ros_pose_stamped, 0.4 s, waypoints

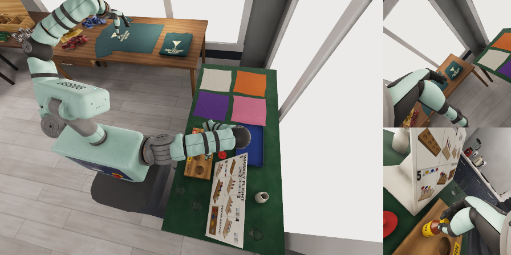R 197 -392 102, 0 0 -100, -100 -5 0, 9, tips 13 29 104, 19 48 105, 3 52 106. L 508 91 660, 0 0 -100, -100 0 0, 81, tips 13 10 103, 18 -89 104, 3 -90 105. Base. Camera -173 -442 1129, 46 17 -87, 24 -97 -6
right_pose: {position: {x: 0.1968, y: -0.3918, z: 0.1022}, orientation: {x: 0.726, y: -0.688, z: -0.001, w: 0.001}}
right_gripper: {position: 0.0087}
right_thumb: {thumb_x: 0.0134, thumb_y: 0.0286, thumb_z: 0.1040}
right_index: {index_x: 0.0185, index_y: 0.0476, index_z: 0.1048}
right_middle: {middle_x: 0.0027, middle_y: 0.0521, middle_z: 0.1055}
left_pose: {position: {x: 0.5082, y: 0.0907, z: 0.6603}, orientation: {x: -0.707, y: 0.707, z: -0.001, w: 0.000}}
left_gripper: {position: 0.0806}
left_thumb: {thumb_x: 0.0127, thumb_y: 0.0103, thumb_z: 0.1033}
left_index: {index_x: 0.0178, index_y: -0.0891, index_z: 0.1043}
left_middle: {middle_x: 0.0034, middle_y: -0.0896, middle_z: 0.1052}
base: {forward: 0.0000, left: 0.0000, turn_left: 0.000}

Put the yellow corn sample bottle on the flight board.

right_pose: {position: {x: 0.1963, y: -0.3916, z: 0.0992}, orientation: {x: 0.725, y: -0.688, z: -0.001, w: 0.001}}
right_gripper: {position: 0.0000}
right_thumb: {thumb_x: 0.0144, thumb_y: 0.0420, thumb_z: 0.0991}
right_index: {index_x: 0.0175, index_y: 0.0403, index_z: 0.1016}
right_middle: {middle_x: 0.0037, middle_y: 0.0434, middle_z: 0.1007}
left_pose: {position: {x: 0.5081, y: 0.0909, z: 0.6603}, orientation: {x: -0.707, y: 0.707, z: -0.001, w: 0.000}}
